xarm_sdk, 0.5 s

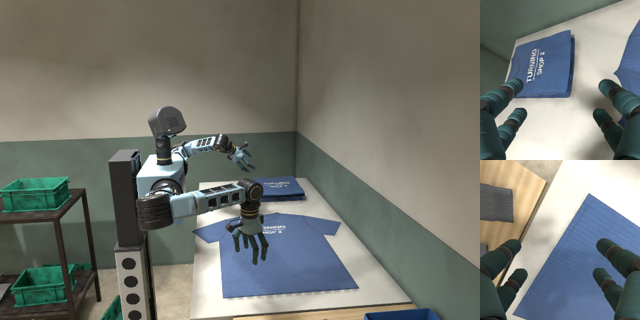R 359 -371 191, 0 0 -100, -51 86 0, 78, tips 19 -48 131, 19 46 131, -19 46 131, -19 -46 131. L 443 399 280, 67 39 -63, 7 -88 -47, 78, tips 19 48 131, 19 -46 131, -19 -46 131, -19 47 131. Base. Camera 244 -1409 801, 8 96 -27, 100 -9 -2
right.set_servo_cartesian([359.3, -370.7, 191.1, 179.9, -0.1, -149.1])
right.set_gripper_position(595)
right.move_thumb(18.6, -48.4, 131.3)
right.move_index(18.6, 46.0, 131.0)
right.move_middle(-18.6, 46.0, 131.0)
right.move_ring(-18.6, -46.0, 131.0)
left.set_servo_cartesian([442.5, 399.4, 279.5, -143.2, -38.3, -20.1])
left.set_gripper_position(594)
left.move_thumb(18.6, 48.2, 131.2)
left.move_index(18.6, -46.1, 131.3)
left.move_middle(-18.6, -46.1, 131.3)
left.move_ring(-18.6, 46.5, 131.3)
base.move(0.0, 0.0, 0.0)

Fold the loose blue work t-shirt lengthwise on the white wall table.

right.set_servo_cartesian([364.0, -356.0, 171.3, 180.1, -0.1, -138.8])
right.set_gripper_position(597)
right.move_thumb(18.6, -46.7, 131.3)
right.move_index(18.6, 46.5, 131.2)
right.move_middle(-18.6, 46.5, 131.2)
right.move_ring(-18.6, -46.5, 131.2)
left.set_servo_cartesian([427.1, 368.9, 249.0, -156.1, -37.8, 3.7])
left.set_gripper_position(600)
left.move_thumb(18.6, 47.4, 131.2)
left.move_index(18.6, -47.9, 131.3)
left.move_middle(-18.6, -47.9, 131.3)
left.move_ring(-18.6, 46.8, 131.4)
base.move(0.0, 0.2, 0.0)
